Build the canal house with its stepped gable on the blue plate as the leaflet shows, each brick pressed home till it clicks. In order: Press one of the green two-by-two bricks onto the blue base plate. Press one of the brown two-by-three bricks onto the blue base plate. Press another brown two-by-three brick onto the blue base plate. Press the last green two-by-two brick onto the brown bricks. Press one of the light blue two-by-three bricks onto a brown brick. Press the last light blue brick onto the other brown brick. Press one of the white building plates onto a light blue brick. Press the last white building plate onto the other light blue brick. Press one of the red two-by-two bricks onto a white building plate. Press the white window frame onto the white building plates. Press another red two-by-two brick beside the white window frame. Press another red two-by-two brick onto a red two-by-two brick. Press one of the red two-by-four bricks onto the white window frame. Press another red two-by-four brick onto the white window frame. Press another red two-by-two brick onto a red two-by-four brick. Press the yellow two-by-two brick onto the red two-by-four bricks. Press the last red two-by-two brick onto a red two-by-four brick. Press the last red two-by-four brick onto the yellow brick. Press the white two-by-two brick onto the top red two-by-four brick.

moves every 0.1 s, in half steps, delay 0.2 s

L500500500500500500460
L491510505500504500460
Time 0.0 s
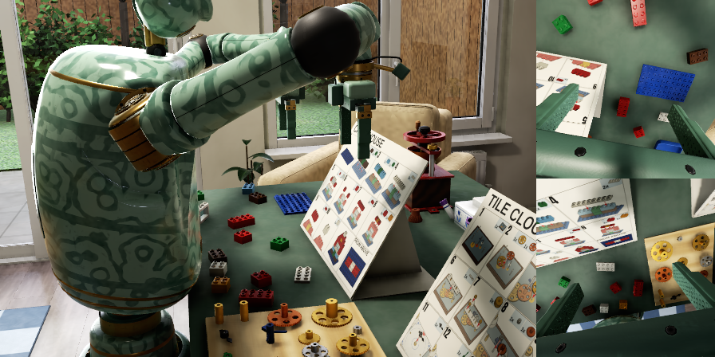C516 R540561528501600501514501401110e521508459 L512574634501600500486500599110e455525679

L480524514500512500460
L467542526500522500474
L455560534500530500500
R497498499 L447570540500534500500
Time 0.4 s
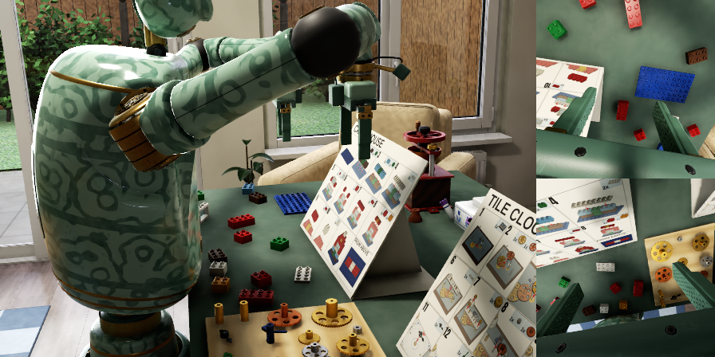C516 R540561528500600501514501401110e521508459 L508580637501600500495500600048e450530681

L443574541500538500500
L440572544500538500500
L439568547500538500500
L434560551500538500500
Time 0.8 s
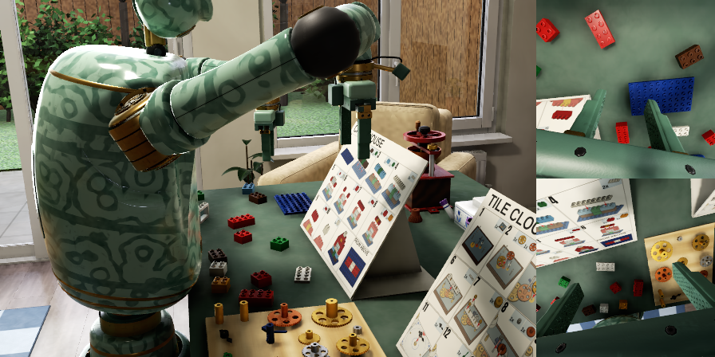C516 R540561528500600501514501401110e521508459 L496596647501600499522500597048e432541683

L429548555501538502500e400546474
L424534559501538502500e396552463
L423518562500538500500
L421512562500538500500
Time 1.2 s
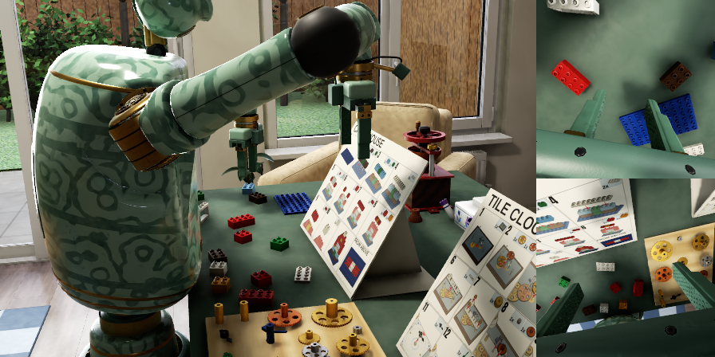C516 R540561528500600501515501401110e521508458 L481607659500600499550501587048e410552677

L418514566501538502500e418542442
L420520565503538501500e434546440
L423526562502538499500e444548438
L425530561500536500500e456546442
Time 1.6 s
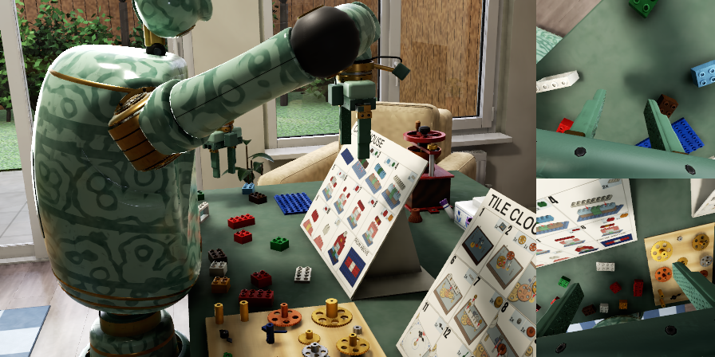C516 R540561528500600501514501401110e521508459 L463611674500600499572500569048e391561664

L430534557500536500500e467530453
L439534549501532502500e475510469
L456532536503524501500e485500482
L476522522502514499500e490496491
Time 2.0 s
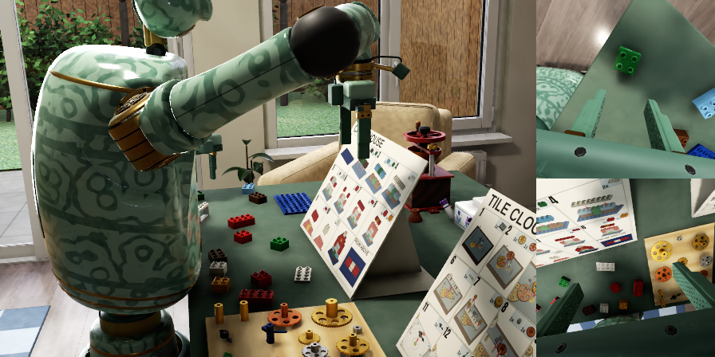C516 R540561528501600501514501401110e521508458 L448618686500600499588500548048e383568654

Le497498497
hold
hold
hold
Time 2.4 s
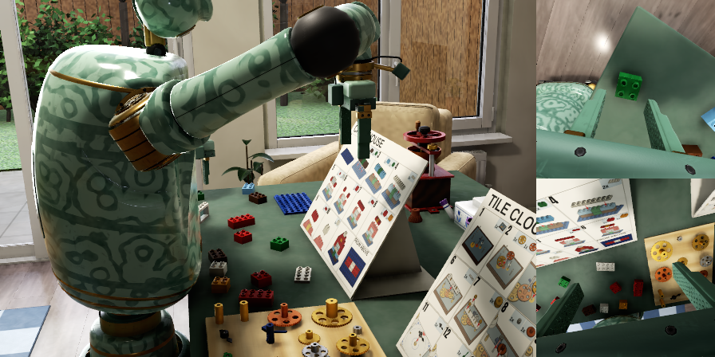C516 R540561528501600501514501401110e521507459 L445621689500600500591500542048e382568653

L500500500
L500502500
L500512504e500492504
L500522506e498486507
L498528505501502502500e498486507
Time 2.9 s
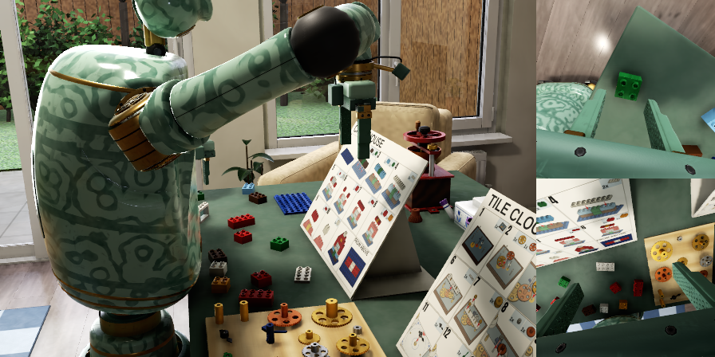C516 R540561528501600501514501401110e521508459 L445623689500600500591500543048e382567653

L498530505e501488508
L499530503e502484510
L499526503e501486508
L498514501502500499500e499492503
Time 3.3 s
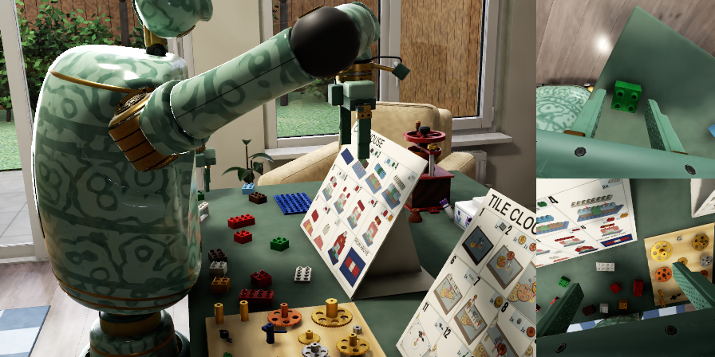C516 R540561528501600501515501401110e521508459 L445629690500600500591500542048e383564655

hold
L500498500
L500498500500500500460
L500500500500500500460
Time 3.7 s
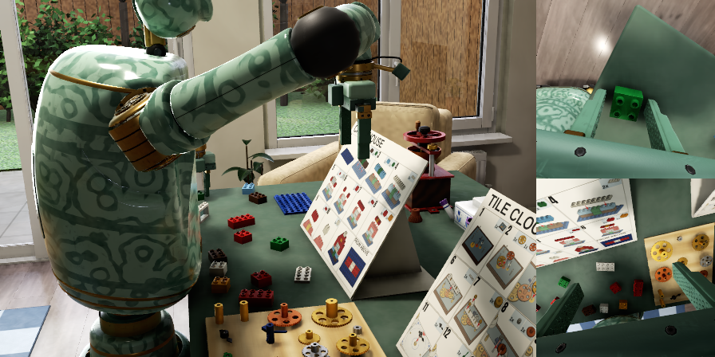C516 R540561528501600501514501401110e521508459 L445631691500600501591500542048e383563656

L500500500500500500466
hold
L500494500
L502476499
L507458497500502500500
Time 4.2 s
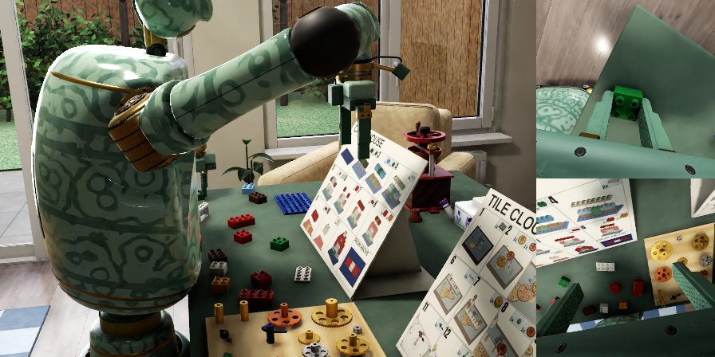C516 R540561528501600501514501401110e521508459 L445631691500600501591500542030e383562656

L526450490500506500500e506476517
L548450486500508500500e523478532
L571464479498508501500e541478546
L590478472498508501500e558480557
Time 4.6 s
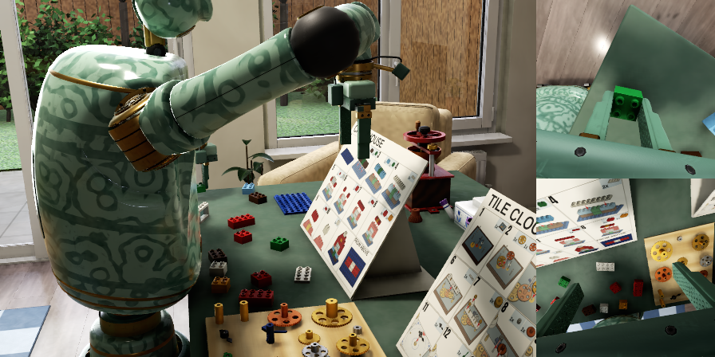C516 R539561528501600501514501401110e521508459 L449622689500600501592500539030e385557660

L597490469500508500500e574482559
L597496469499510498500e581484555
L598498471499510498500e586480551
L598498471499508498500e595472547
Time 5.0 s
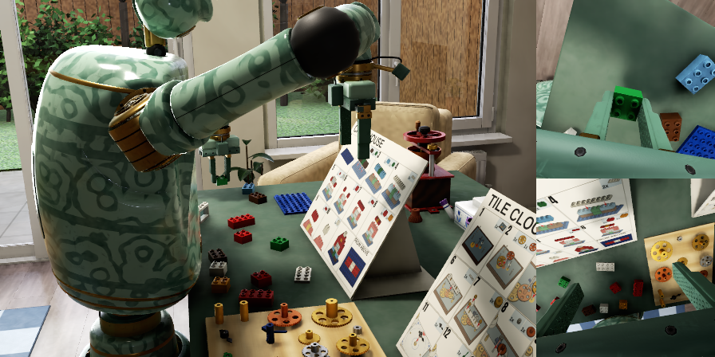C516 R540561528501600501514500401110e521508459 L469618683499600501594501533030e401553673

L600498470500508500500e606468541
L600500470502510499500e609462533
L600500470501510497500e609462522
L596504470499510498500e607468510
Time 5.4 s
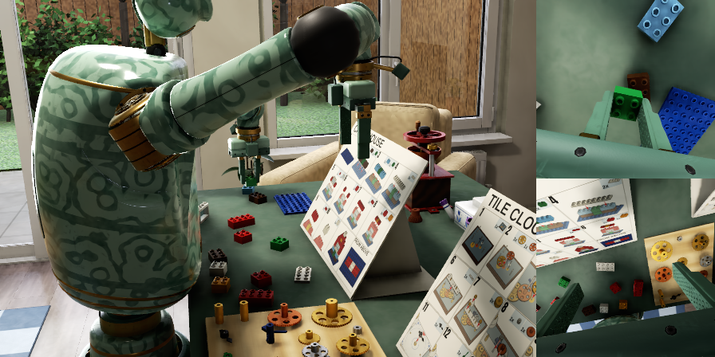C516 R540561528501600501514500401110e521507459 L491618676499600500596501526030e424545682

L588514473499508498500
L575526478499508498500
R498498501 L549534488499506498500
L526536494501504497500e536510495
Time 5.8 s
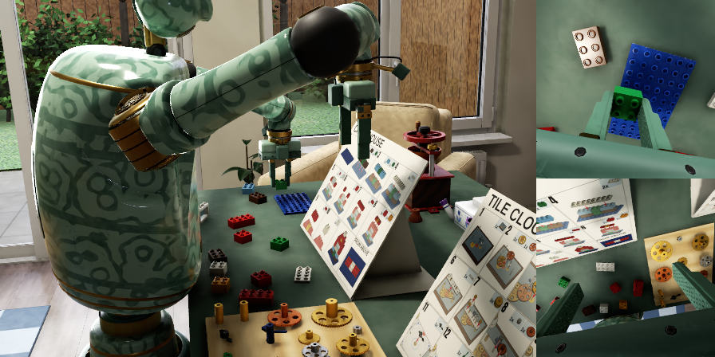C516 R540561528501600501514500401110e521508459 L512621669499600500598501520030e448540682

L508522499e510514498
L500506500499502498500
hold
L498498501500500500500
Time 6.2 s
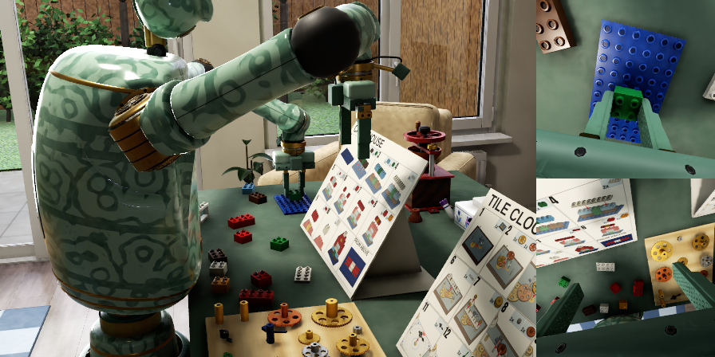C516 R540561528500600501515500401110e521508459 L517627667500600500599500517030e452542682

hold
L503504503
L504508505
L503508503
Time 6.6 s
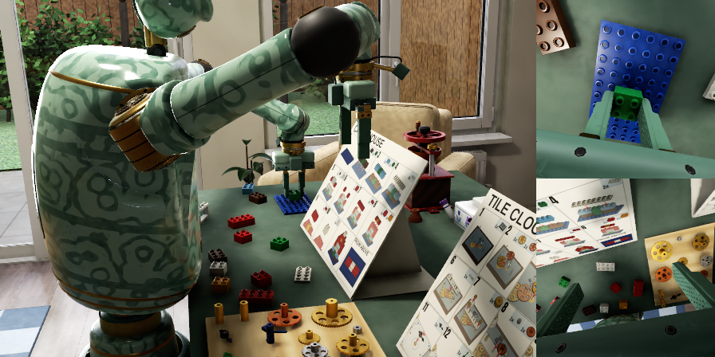C516 R540561528501600501514501401110e521508459 L517627667500600500599500517030e453542682

L500506500
hold
hold
hold
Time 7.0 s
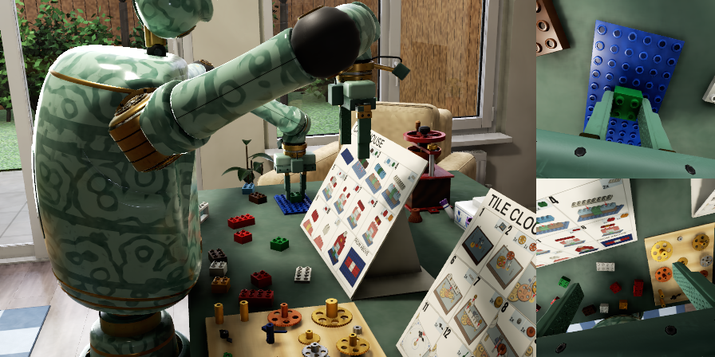C516 R540561528501600501514501401110e521508459 L518629668500600500599500517030e453542681

L500500500
L501500502
L498498501
hold
L497500499
L499500498
L499500498
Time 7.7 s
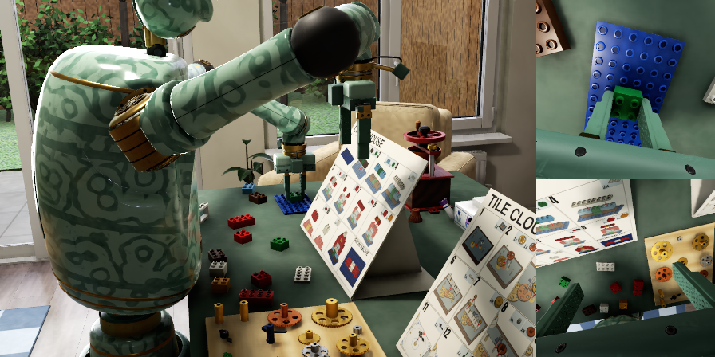C516 R540561528501600501514501401110e521508459 L517629668500600500599500517030e453542682

L500504500
L500510500
L498516501
L498520501
L498516501
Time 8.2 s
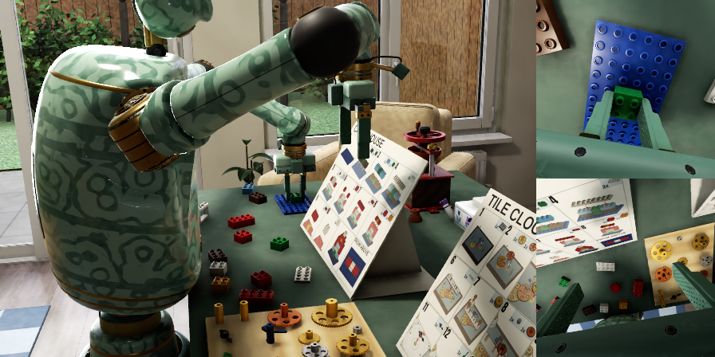C516 R539561528501600501515501401110e521508459 L518629668500600500599500517030e454543681

L498514501
L498502501
L498492501
L500490500
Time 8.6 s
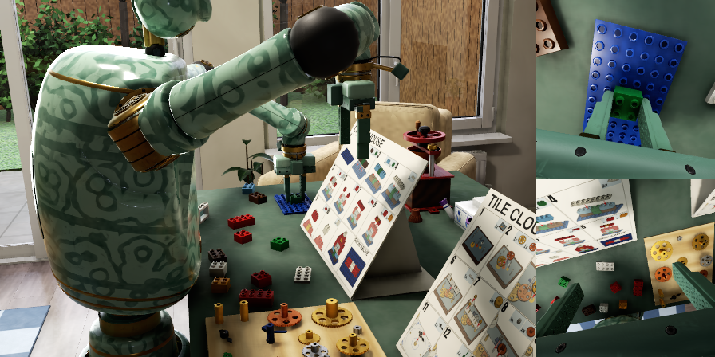C516 R539561528501600501514501401110e521508459 L518630668500600500599500517030e454543681

L499492498
hold
hold
hold
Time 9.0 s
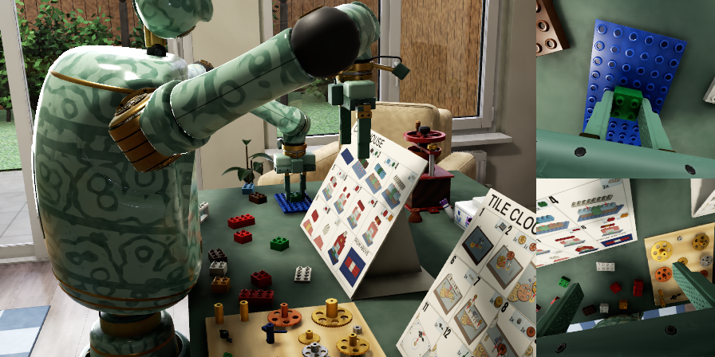C516 R540561528501600501514501401110e521508459 L518629668500600500599500517030e453542682

hold
L498496501
hold
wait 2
L499504498
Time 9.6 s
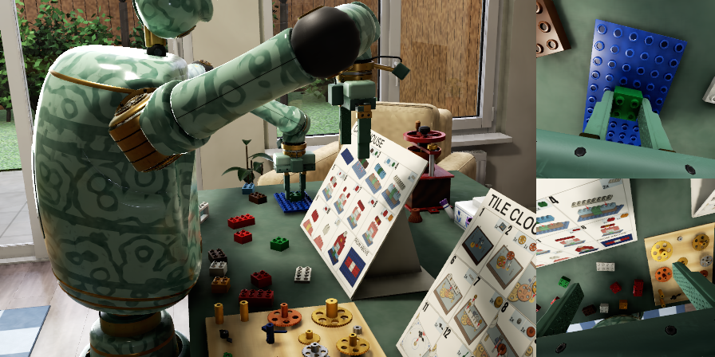C516 R540561528501600501514501401110e521508459 L517628668500600500599500517030e453542682

L499506498500498500518
L498504501
hold
hold
L499496498
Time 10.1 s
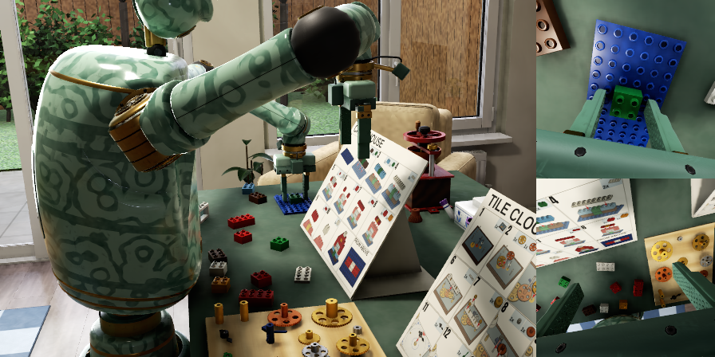C516 R540561528500600501514501401110e521508459 L517629668500600500598500517048e453543681

L499474498
L496454501499496498500
L479454506499488498500
L456468515500478500500
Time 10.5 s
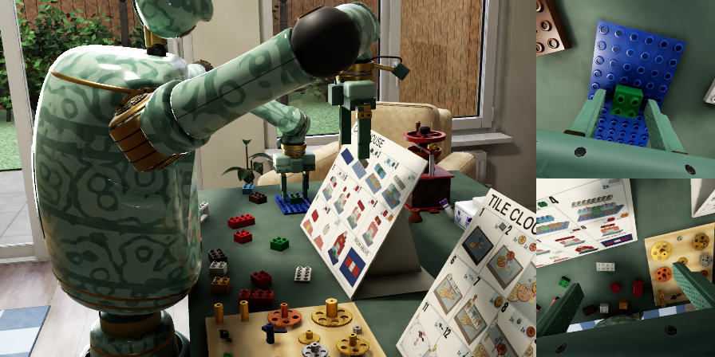C516 R540561528500600501514501401110e521508459 L517625668500600500598500518048e451542682

L436482522501470502500
L420490526501464502500
L416496526500464500500
L424502525500466500500
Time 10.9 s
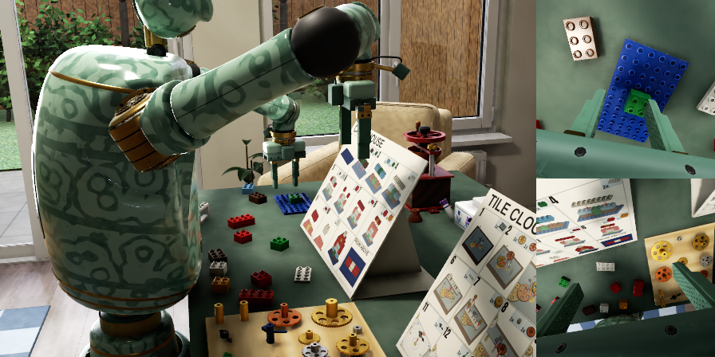C516 R540561528500600501514501401110e521508459 L506619672500600500593500536048e435543683

L439510519499472503500
L458512514499480503500
L479508508500490500500
hold
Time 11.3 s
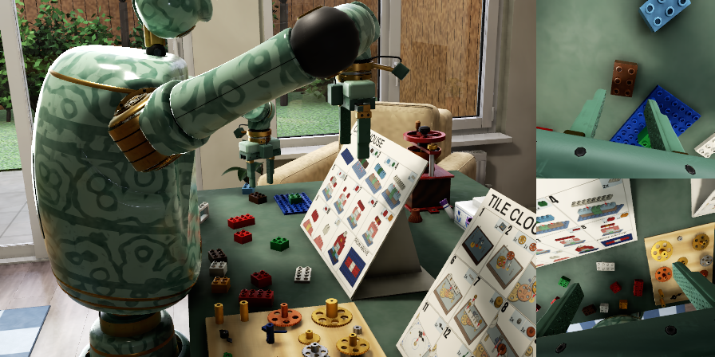C516 R539561528500600501514501401110e521508459 L492621677500600500582500557048e421545681

hold
hold
hold
L500512500
L501524502
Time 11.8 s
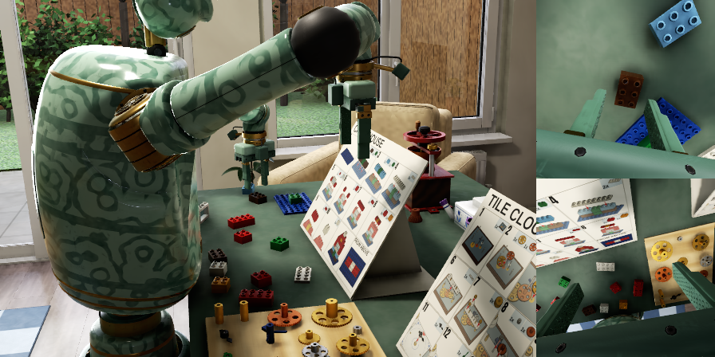C516 R540561528500600501514501401110e521508459 L490621678500600500581500559048e420545681

L503528503
L503530501
L501530502
L500524500
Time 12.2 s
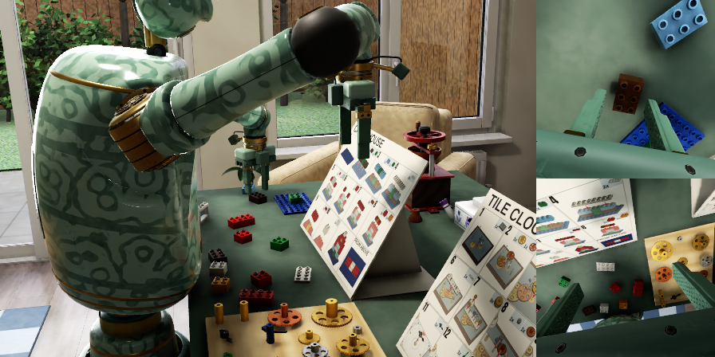C516 R540561528501600501514500401110e521508459 L491627678500600500581500559048e423545682

L500514500
hold
hold
L500498500500500500460
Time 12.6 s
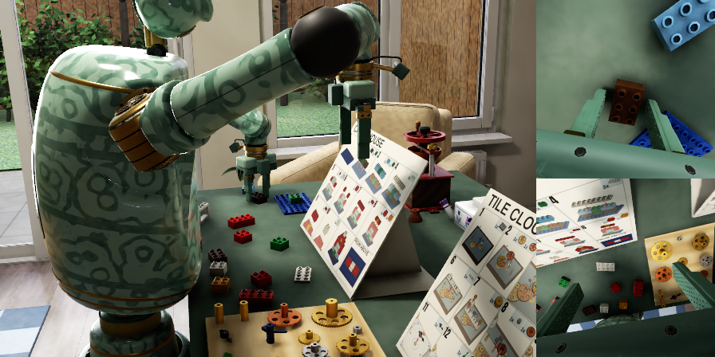C516 R540561528501600501515500401110e521508459 L491631678500600500581500559048e425545682

L500498500500500500460
L500500500500500500463
hold
L497496499
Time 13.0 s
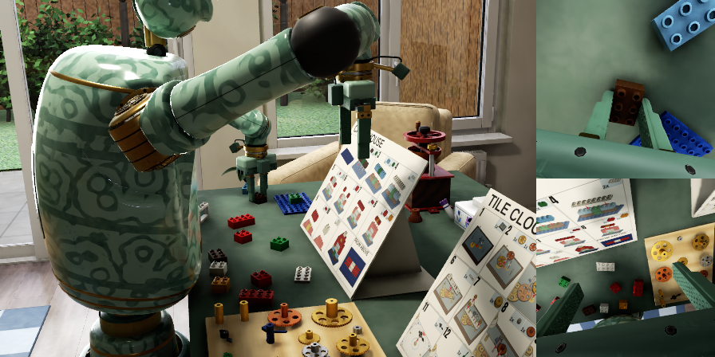C516 R540561528501600501514501401110e521508459 L491631679500600500581500559030e425545682

L499484498
L501468497500498500500
L503454492500496500500
L508444482500494500500
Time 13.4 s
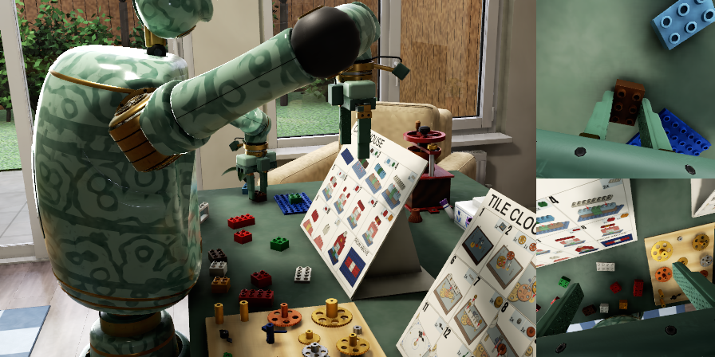C516 R540561528500600501514500401110e521508459 L491628678500600500581500559030e424544682

L514446469500494500500
L519454461501494502500
L519468461
L516482468500496500500
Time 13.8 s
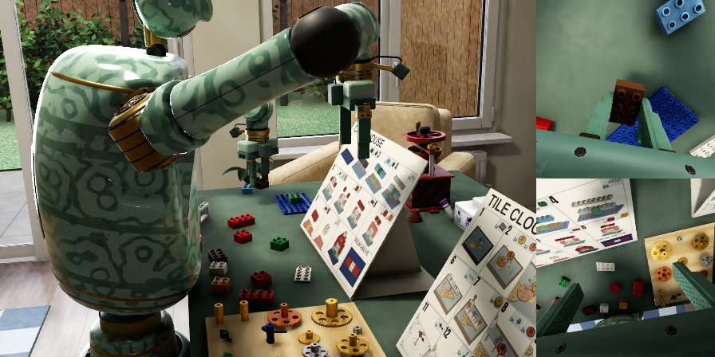C516 R540561528501600501514500401110e521508459 L494616672500600500578500563030e424544682

L506492483
hold
hold
hold
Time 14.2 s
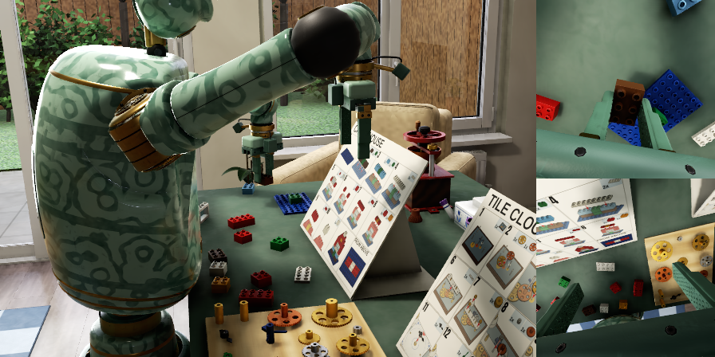C516 R540561528501600501515500401110e521508459 L495614668500600500577500564030e426543682

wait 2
B498503496
B495508490
B491514483
B488519477
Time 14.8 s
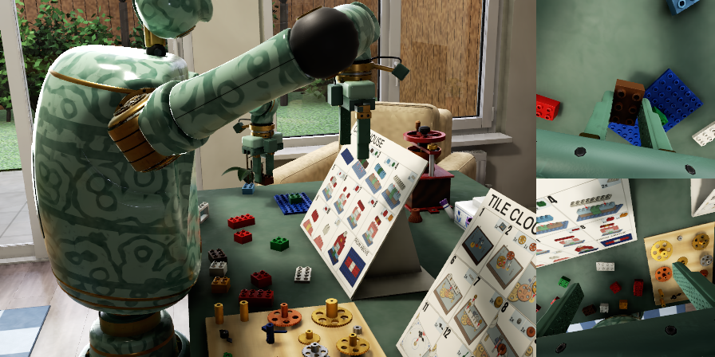C516 R538561528500600501513501401110e519508459 L496614668500600500578500563030e427543683

B485524470
B482529464
B480532460
B478536456
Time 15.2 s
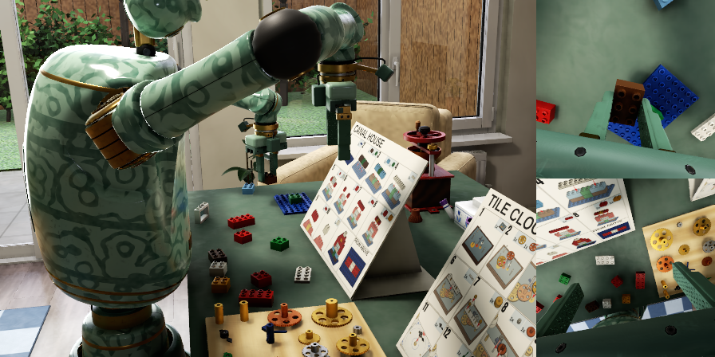C516 R529561527500600501504501400110e504508460 L499614671500600500583500556030e431543692

B476538453
B475540451
B476540451
B476540451
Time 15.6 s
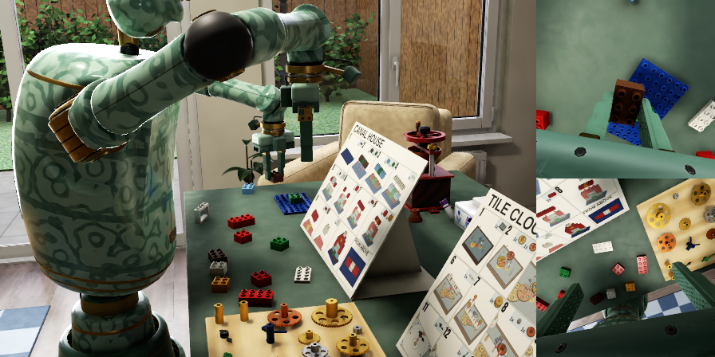C516 R513561528501600501490501401110e479508465 L505614674500600500590500544030e441543705

B476539452
B477537454
B479534457
B481531461
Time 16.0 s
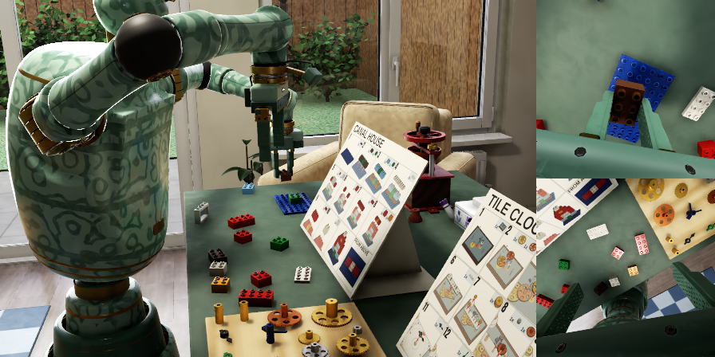C516 R498561531501600500475501403110e454508474 L511614677500600500595500530030e452543717

B483527467
B486522473
B489518478
B492512485
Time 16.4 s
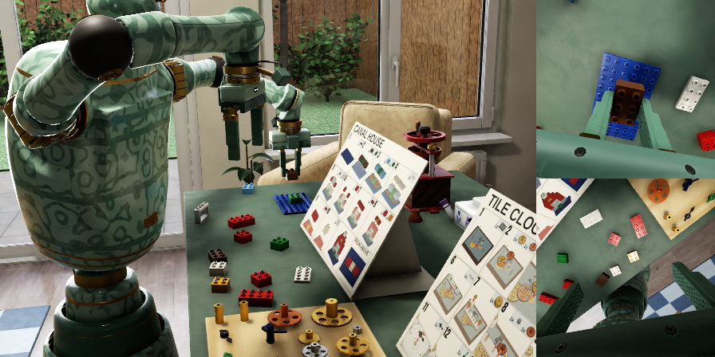C516 R487561534501600500465500406110e438508482 L515614678500600500598500520030e461543724

B496506492
hold
hold
hold
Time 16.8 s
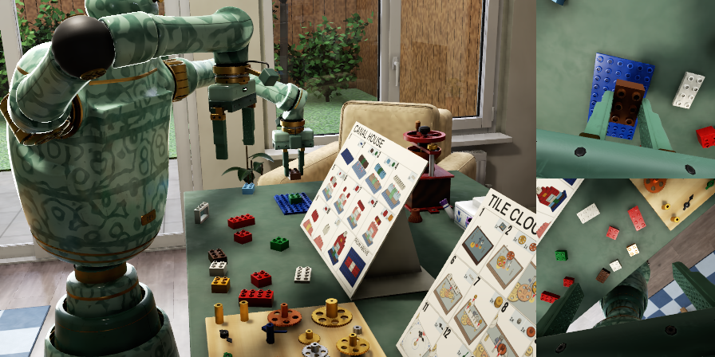C516 R484561535501600500462500407110e434508485 L517614678500600500599500517030e464543726

hold
L496514501
L494528500
L494532500
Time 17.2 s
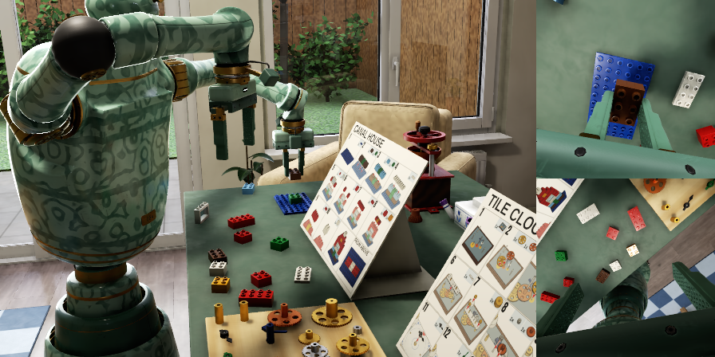C516 R485561535501600500463501407110e434508484 L517615678500600500599500517030e464543725

L494530502
L494518502
hold
hold
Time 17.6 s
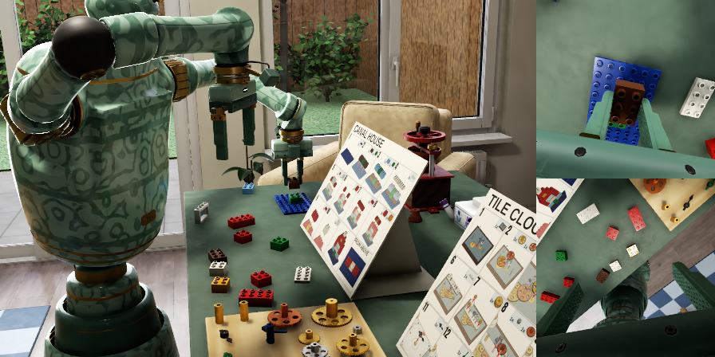C516 R485561535501600500463500407110e434508484 L516622678500600500599500517030e465544725

hold
L497510499
L496522500
L496526500498498501500
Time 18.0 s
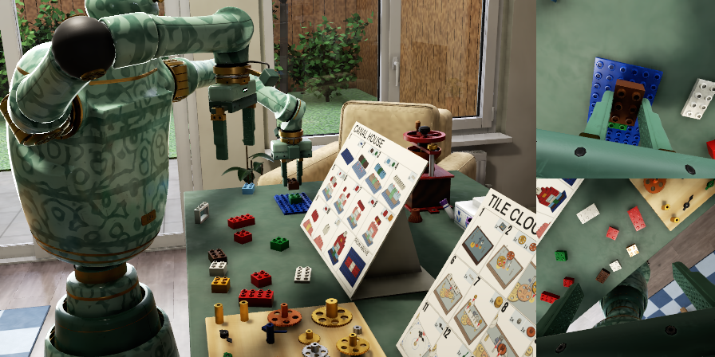C516 R485561535501600500463501407110e434508485 L515622678500600500599500517030e465544725

L497524499
L499516496
L500508496
hold
